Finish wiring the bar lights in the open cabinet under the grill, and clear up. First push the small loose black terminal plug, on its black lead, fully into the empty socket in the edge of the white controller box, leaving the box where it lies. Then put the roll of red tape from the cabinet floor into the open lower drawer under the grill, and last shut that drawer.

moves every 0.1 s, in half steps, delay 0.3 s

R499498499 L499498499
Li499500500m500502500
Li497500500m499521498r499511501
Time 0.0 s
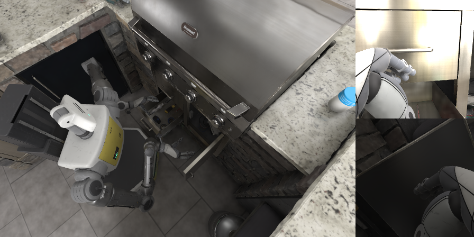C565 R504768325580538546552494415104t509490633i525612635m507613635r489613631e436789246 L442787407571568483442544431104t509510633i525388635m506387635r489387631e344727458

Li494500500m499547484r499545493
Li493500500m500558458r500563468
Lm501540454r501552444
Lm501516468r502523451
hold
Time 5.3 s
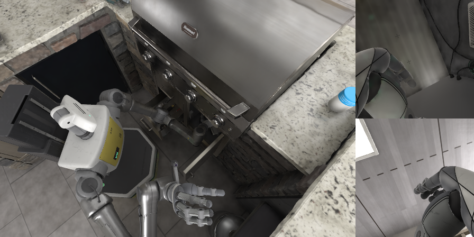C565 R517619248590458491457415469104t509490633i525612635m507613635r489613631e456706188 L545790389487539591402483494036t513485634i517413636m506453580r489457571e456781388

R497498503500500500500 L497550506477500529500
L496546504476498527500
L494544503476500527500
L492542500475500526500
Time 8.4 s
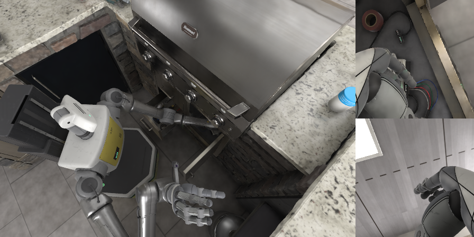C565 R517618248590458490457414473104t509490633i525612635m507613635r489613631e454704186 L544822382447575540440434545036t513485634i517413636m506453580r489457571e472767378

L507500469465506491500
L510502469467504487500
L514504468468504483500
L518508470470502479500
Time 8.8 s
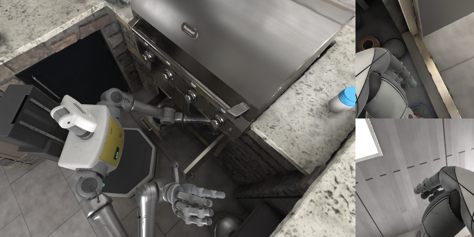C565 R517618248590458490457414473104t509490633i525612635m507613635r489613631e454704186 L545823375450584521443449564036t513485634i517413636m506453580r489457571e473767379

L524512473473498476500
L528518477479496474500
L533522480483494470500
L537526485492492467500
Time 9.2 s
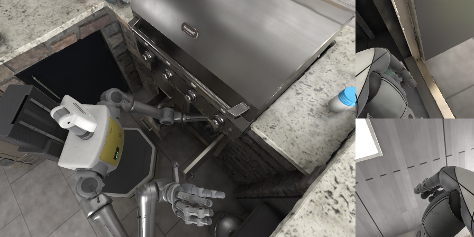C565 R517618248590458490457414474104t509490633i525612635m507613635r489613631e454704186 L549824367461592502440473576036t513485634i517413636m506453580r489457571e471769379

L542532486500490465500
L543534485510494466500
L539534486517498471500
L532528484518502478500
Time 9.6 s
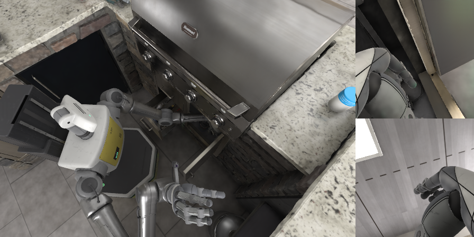C565 R517618248590458490457414474104t509490633i525612635m507613635r489613631e454704186 L558829362482598489434496575036t513485634i517413636m506453580r489457571e468772378

L526524481518506484500
L521518481516506488500
L512514484512506492500
L505506490507504496500
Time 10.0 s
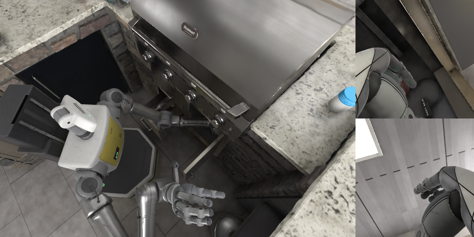C565 R517618248590458490457414473104t509490633i525612635m507613635r489613631e454704186 L567837359502600498433503574036t513485634i517413636m506453580r489457571e467773375

L500500497
hold
hold
L499508501503500494500
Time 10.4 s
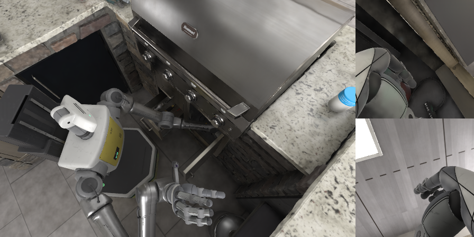C565 R517618248590458490457414473104t509490633i525612635m507613635r489613631e454704187 L571840355507600506436500577036t513485634i517413636m506453580r489457571e470770372

L500520503505498490500
L500534503508498488500
L500542503509498489500
L500542503506498492500
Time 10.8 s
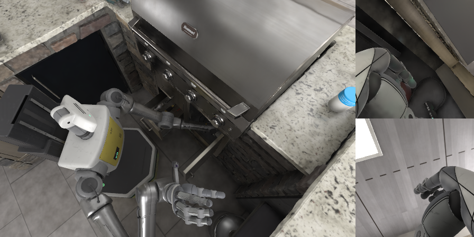C565 R517618248590458490457414473104t509490633i525612635m507613635r489613631e454704186 L571841356509599508436500577036t513485634i517413636m506453580r489457571e469771372

L501534501
L501522501
L499510501
hold
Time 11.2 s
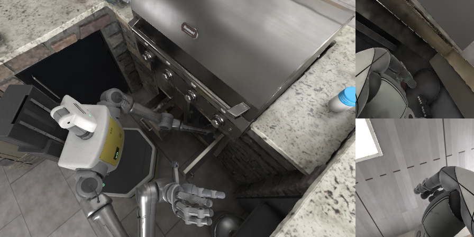C565 R517618248590458490457414473104t509490633i525612635m507613635r489613631e454704186 L572850356516598513435500576036t513485634i517413636m506453580r489457571e468771371

L497506503
Li499499500
hold
L494506503i499498500
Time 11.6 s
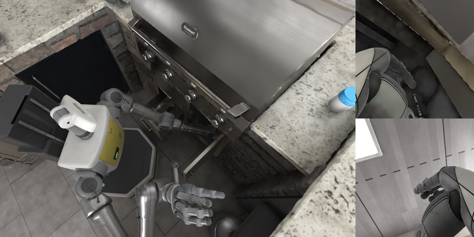C565 R517618248590458490457414473104t509490633i525612635m507613635r489613631e454704186 L573853356517598513435501576035t513485634i517414635m506453580r489457571e470769370

L494502503
R499498501 L494498503
L496496501
hold
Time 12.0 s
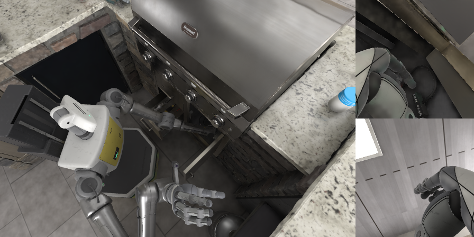C565 R517618248590458490457414473104t509490633i525612635m507613635r489613631e454704187 L573853356517598513435501576035t513485634i516414635m506453580r489457571e470769370

R497498503
Li500501500
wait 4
L499498499
hold
L497496500
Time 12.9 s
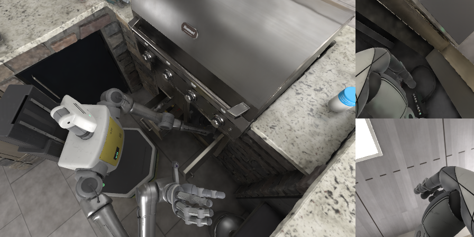C565 R517618248590458490457414473104t509490633i525612635m507613635r489613631e454704186 L572852357516598513435501576036t513485634i516413635m506453580r489457571e470770370

hold
Lt500498500i500504500
Lt500497500i500505500
Li500505500
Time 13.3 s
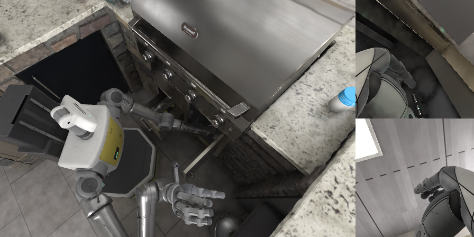C565 R517618248590458490457414473104t509490633i525612635m507613635r489613631e454704186 L572852357516598513435501576036t513485634i516413635m506453580r489457571e469770370

Lt500497500i500505500
Li500505500
Lt500497500i500505500
Lt500497500i500505500
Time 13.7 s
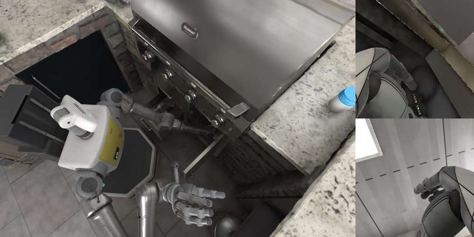C565 R517618248590458490457414473104t509490633i525612635m507613635r489613631e454704186 L572852356516598513435501576031t513483634i516418635m506453580r489457571e469770370

Lt501496500i500505500
Lt501496500i500505500
Lt501496500i500505500
Lt500494499i501507498m500500499r500500499
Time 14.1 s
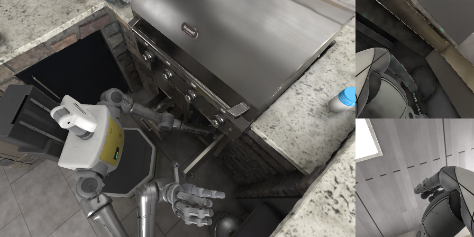C565 R517618248590458490457414473104t509490633i525612635m507613635r489613631e454704186 L572852356516598513435501576025t514480634i516424635m506453580r489457571e469770370

Lt501486497i502514496m500500497r500500497
Lt502480495i503519494m500500496
Lt501480496r500500497
Lt501480495i502520494m500500497r500500497
Lt501480495m500500497r500500497
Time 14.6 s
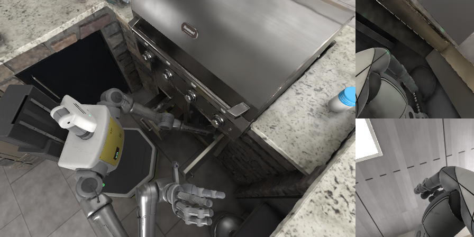C565 R517618248590458490457414473104t509490633i525612635m507613635r489613631e454704186 L572852356516598513435501576022t514478634i517426635m507453579r489457570e469770370

Lt501480495m500500497r500499497
Lt502480496i503519495m500500497r500499497
Lt501480496m500500497r500499497
L497490500t501480496m500500497r500499497
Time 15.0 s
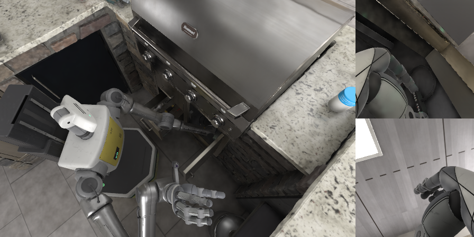C565 R517618248590458490457414473104t509490633i525612635m507613635r489613631e454704186 L572852356516598513435501576021t514477634i516427635m507453574r489457566e469770370

L497478500t502480495i503520494m500499497
L494468505501504501500t501480495r500499498
L487462515506512503500t501480495m500499498r500499499
L476464524510518505500t501480495m500499499r500499499
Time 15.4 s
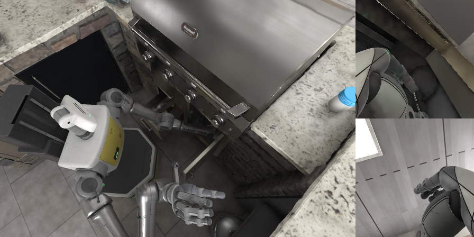C565 R517618248590458490457414473104t509490633i525612635m507613635r489613631e454704186 L572852356517598513435501576021t514477634i517426635m507453570r489455562e469771370

L470470530511522506500t501480495
L466480534511522506500t501480495
L464488535511522509500t501480495
L466494537511524509500t501480495
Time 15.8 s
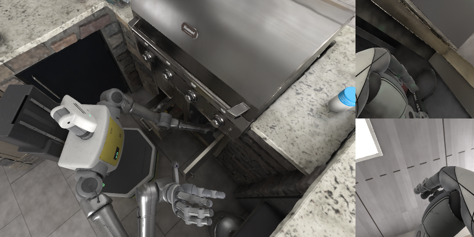C565 R517618248590458490457414473104t509490633i525612635m507613635r489613631e454704186 L569844359516597516441496581021t514477634i517426635m507452568r489454561e464775373

L466502540512524508500t501480495e492506542
L471508540511520506500t501480495e497504544
L481516539508516506500t501480495
L493516534504512504500t501480495
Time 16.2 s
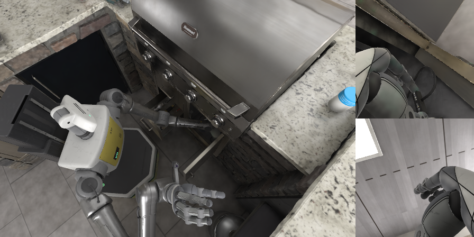C565 R517618248590458490457414474104t509490633i525612635m507613635r489613631e454704186 L562841367515596522457486589022t514477634i517426635m507451568r489454560e461778379

L500514524503508503500t501480495
L501510516t501480495
Lt501480495
L500498503t501480495
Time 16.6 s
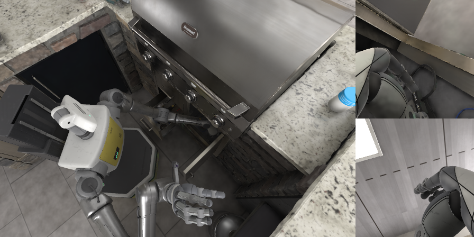C565 R517618248590458490457414474104t509490633i525612635m507613635r489613631e454704186 L557845375514595527469479593022t514477634i517426635m507451568r489454560e460779387

Lt502480495
Lt502480495
Lt502480495
Lt502480495
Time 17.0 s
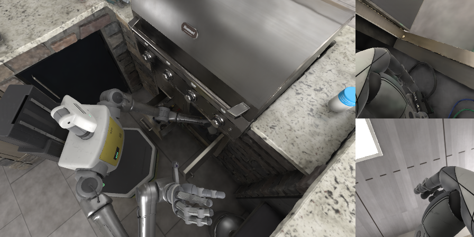C565 R517618248590458490457414474104t509490633i525612635m507613635r489613631e454704186 L558846377514595527471478593022t514477634i517426635m507451568r489454560e462777387

L500498497t502480495
Lt502480495
L500498500t502480495
Lt502480495
Lt502480495
Lt502480495
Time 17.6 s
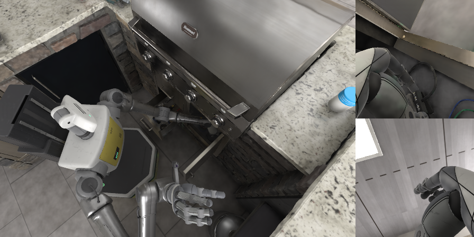C565 R517618248590458490457414474104t509490633i525612635m507613635r489613631e454704187 L558846377514595527471478593021t514477634i517426635m507451568r489454560e462777387

L503502500t502480495
L506508500499498499500t502480495
L504510499t502480495
L503510500501498499500t502480495
L500508500t502480495
L500504500t502480495
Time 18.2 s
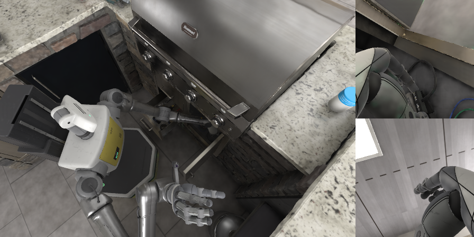C565 R517618248590458490457414474104t509490633i525612635m507613635r489613631e454704186 L559848377514595527470479593021t514477634i517426635m507451568r489454560e463776387

Lt502480495
Lt502480495
Lt502480495
Lt502480495
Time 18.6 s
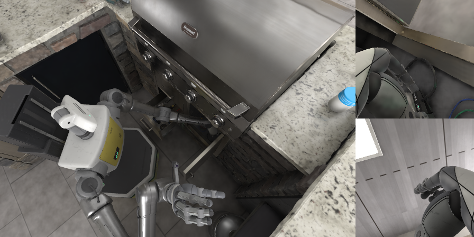C565 R517618248590458490457414474104t509490633i525612635m507613635r489613631e454704186 L559849377514595528469478592021t514477634i517426635m507451568r489454560e463776386

Lt501485497i501515496
Lt500495499i500505499
Lt500501500i501500500
Li501499500
Lt500501500
Li500499500
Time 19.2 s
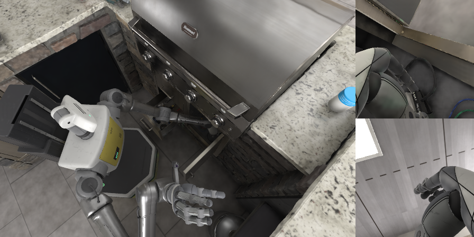C565 R517618248590458490457414474104t509490633i525612635m507613635r489613631e454704186 L559849377514595528469478592023t514477634i516426635m507451568r489454560e463776386

Lt500503500i500498500
Li500498500
hold
Lt500502500
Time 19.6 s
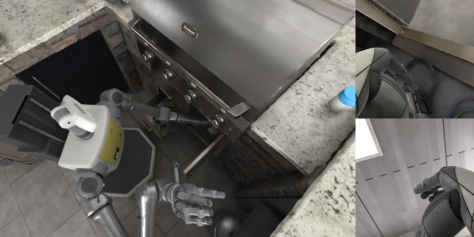C565 R517618248590458490457414474104t509490633i525612635m507613635r489613631e454704186 L559849377514595528469478592025t514479634i517424635m507451568r489454560e463776386

Lt500502500
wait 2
L500492492497500500500
L501486483496500498500
L505488473492500497500t500499500i500498500m500501503r500501503
L507492469487500495500t500498500m500502507r500501506
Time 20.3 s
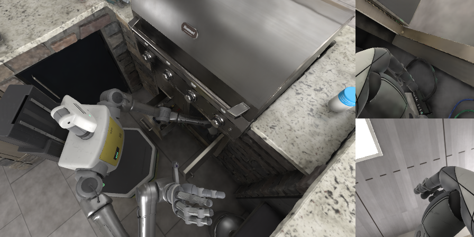C565 R517618248590458490457414474104t509490633i525612635m507613635r489613631e454704187 L559849377514595528469478592028t513481634i517422635m507451568r489454560e463776386

L505498476489500497500t500497500i499498500m500502508r500501506
L503504489m500500507r500501506
L502506496m500500505r500501505
L499506499r500501504
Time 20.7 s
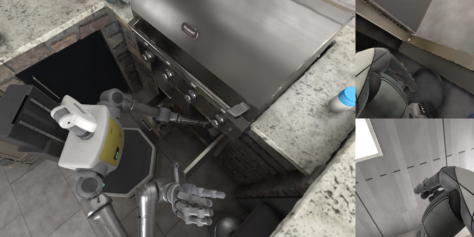C565 R517618248590458490457414474104t509490633i525612635m507613635r489613631e454704186 L561847371516596522468484594028t513481634i517420635m507453571r489455563e463776385

L499508499m500500502
L499512501
L499514501
L497516503t500497501
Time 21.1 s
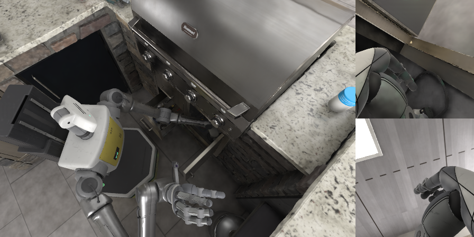C565 R517618248590458490457414473104t509490633i525612635m507613635r489613631e454704187 L561848370517597520468486594027t514480634i516420635m507454579r489456570e464776384

hold
L497514503
Lt501496500
hold
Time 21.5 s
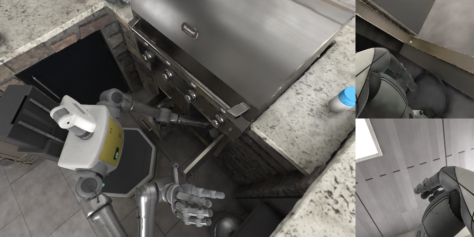C565 R517618247590458490457414473104t509490633i525612635m507613635r489613631e454704187 L561849369516596521468485594028t513481634i516419635m507453580r489456571e465775383

R500498503 Lt501495500
L497512503
L496500501t501495500
L496486498497500500500t501494500
L496474498496500498500
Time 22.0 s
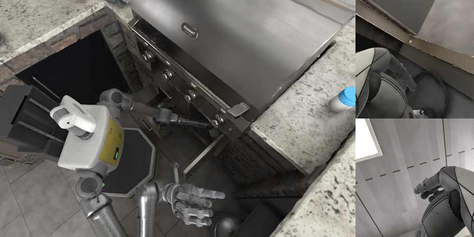C565 R517618247590458490457414473104t509490633i525612635m507613635r489613631e454704187 L561849369516596521468485593028t513481634i516419635m507453580r489456571e465775383

L497470500496500498500t500500499
L506478497496494501500t500503500
L520482492494484503500
L532480487491476502500
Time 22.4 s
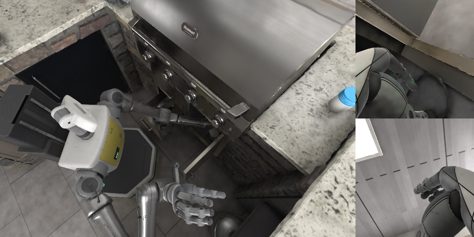C565 R517618248590458490457414473104t509490633i525612635m507613635r489613631e454704187 L561846369517596520468486594023t514475634i516419635m507453580r489456571e463777384

L537478485489472502500t500501500
L537480485489470502500
L535484485490468501500
L533488486489470499500
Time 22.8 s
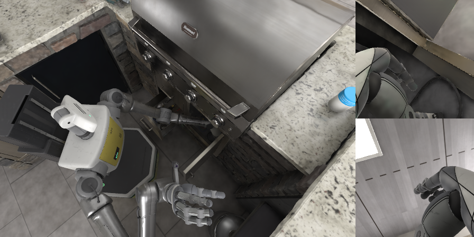C565 R517618248590458490457414474104t509490633i525612635m507613635r489613631e454704186 L565842368513598518458489590025t514478634i516419635m507453580r489456571e466774382

L532488487487470498500
L530488486487470498500
L530490486487470498500
L529490487486470497500
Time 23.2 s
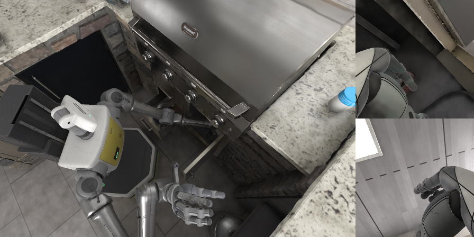C565 R517618248590458490457414473104t509490633i525612635m507613635r489613631e454704186 L573839364508599511438496578026t514479634i516419635m507453580r489456571e471769378

L529488487485472495500
L529488487485472495500
L528488486485472495500
L525488488485474495500
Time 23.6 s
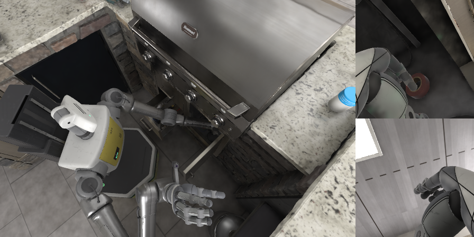C565 R517618248590458490457414473104t509490633i525612635m507613635r489613631e454704186 L580837361507600502422504562026t514479634i516419635m507453580r489456571e475764375

L523488490487476495500
L520488490490480495500
L515490489490484495500
L510490491493488495500
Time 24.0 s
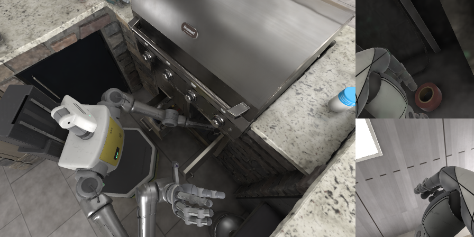C565 R517618248590458490457414473104t509490633i525612635m507613635r489613631e454704186 L587835357510599492411513543026t514479634i516419635m507453580r489456571e478761372

L505494493496492496500
L502496496
hold
L497496500500500500500
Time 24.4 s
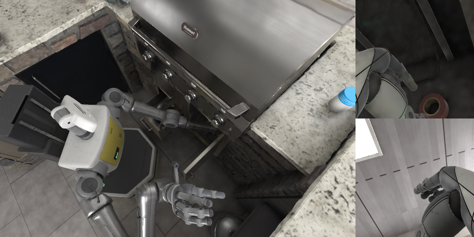C565 R517618248590458490457414473104t509490633i525612635m507613635r489613631e454704186 L591833355515598486406518530026t514479634i516419635m507453580r489456571e479758369

hold
L496494501t500498500i500502500
L494488500t501495500i500505500
L493480498t501495500i500505500
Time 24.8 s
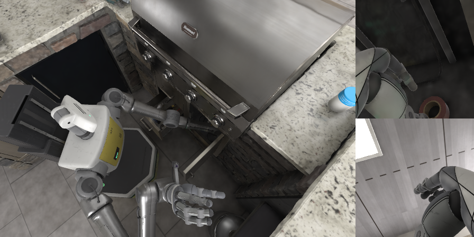C565 R517618248590458490457414473104t509490633i525612635m507613635r489613631e454704186 L592833354516598486406519529026t514479634i516419635m507453580r489456571e480757369

L493480498t500499500i500502500
L494484500t500495499i500506499
L497490500t500499500i500502500
L497494500t500497499i500503499
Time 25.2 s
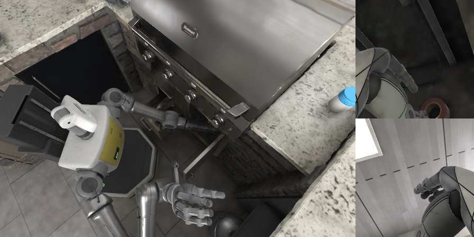C565 R517618248590458490457414473104t509490633i525612635m507613635r489613631e454704186 L591831354516598486406519529020t514474634i516424636m507453580r489456571e477761369

Lt500491498i501510498m500500498r500500498
Lt500499500i500501500m500500501r500501500
L497500500t500495499i501505499m500500499r500500499
R499506501e501512501 L497506500t499505501i499495501m500499502r500500501e504502496
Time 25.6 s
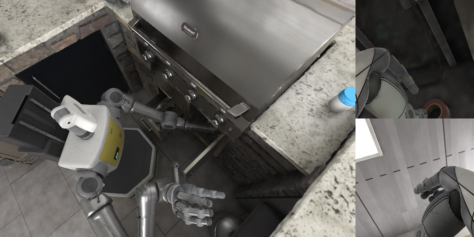C565 R517618248590458490457414473104t509490633i525612635m507613635r489613631e454704186 L591829354516598486406519529015t515472634i517427635m507453579r489456571e476763369

R499522501e501526501 L499520501i499496501e504518496
R499538501e501540501 L499536501m500500501e506530497
R499548501e500550500 L499548501e508530500
R497548503e500550500 L499548499e508528500
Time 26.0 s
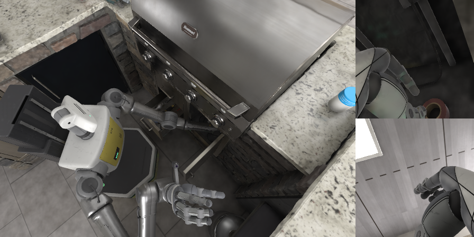C565 R517619248590458490457414473104t509490633i525612635m507613635r489613631e454705186 L590831354516598486406519529012t515469633i517429635m507453580r489456570e476763368

R497538503e501544501 L499538499e506534500
R497536503e501542501 L499536501e504534499
R497536503e501542501 L499536501e503536500
R499536501e501542501 L497536500e503538500
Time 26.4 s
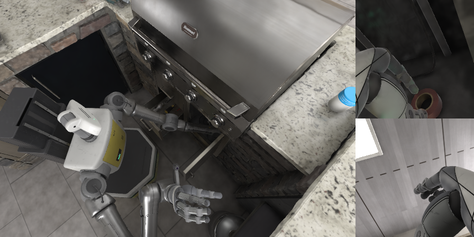C565 R517630248590458490457414473104t509490633i525612635m507613635r489613631e454714186 L591842354516598486406519529016t515472634i516426635m507453580r489456571e477771368

R499528501e503538503 L497528500e500540500
R499516501e503524503 L497514500e497532500
Le501514499
hold
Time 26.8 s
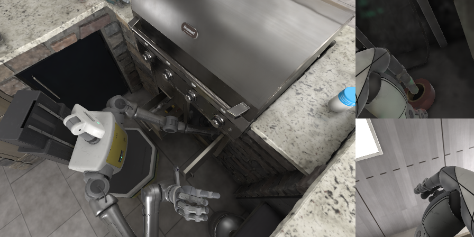C565 R517639248590458490457414474104t509490633i525612635m507613635r489613631e454723186 L590850354516598486406519529016t515472634i516426635m507453580r489456571e477780368

hold
hold
Li500501500
Lt501497500i500504500
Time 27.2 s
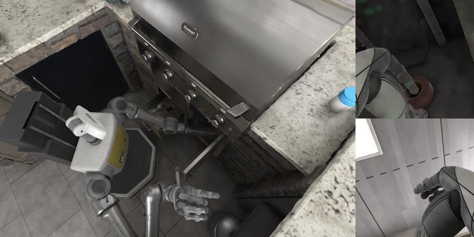C565 R517640248590458490457414473104t509490633i525612635m507613635r489613631e454725187 L590851354516598486406519529016t515472634i516426635m507453580r489456571e476785368

Lt501496500i500505500
Li500505500
Lt500497501i500506500
Lt500497501i500506500
Lt501496500i501506500
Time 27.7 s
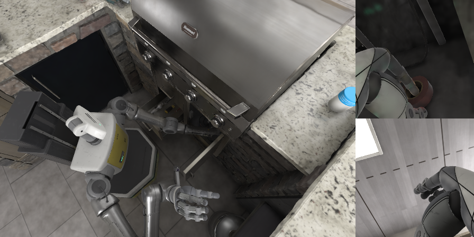C565 R517640248590458490457414473104t509490633i525612635m507613635r489613631e454726186 L590851354516598486406519529011t515469634i516430636m507453580r489456571e476784368

Lt501494500i501506500
Lt501494500i501506500
Lt500499499i500503499
Lt501490497i502511496m500500499r500500499
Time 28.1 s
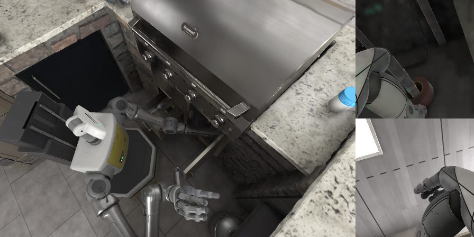C565 R517640248590458490457414473104t509490633i525612635m507613635r489613631e454726186 L590851354516598486406519529004t516465634i517437636m507453580r489456571e476784368

Lt502482493i503519492m500500496r500500497
Lt502476491i504522490
Lt502477491m500500497r500500497
Lt502477491i504522490m500500497r500500497
